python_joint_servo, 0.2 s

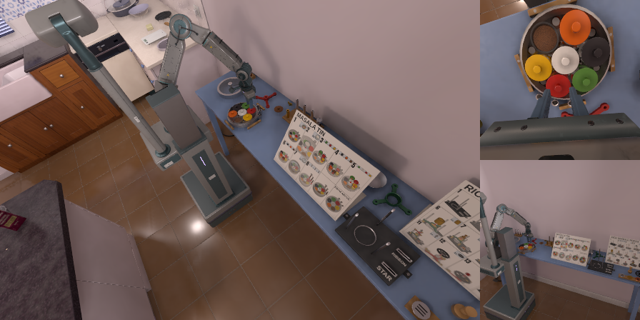R joints 80 36 -41 115 35 42 -42, -111 -420 88, 0 1 -100, 98 -18 0, 34. Torso joints 532. Base. Camera -1002 56 993, 54 -19 -82, -55 -82 -18
arm.servo_j([1.393, 0.633, -0.714, 2.004, 0.615, 0.737, -0.738])
arm.gripper.move(0.034)
torso.move(0.532)
base.move(0.000, 0.000, 0.000)

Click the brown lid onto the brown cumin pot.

arm.servo_j([1.463, 0.732, -0.687, 1.827, 0.626, 0.814, -0.722])
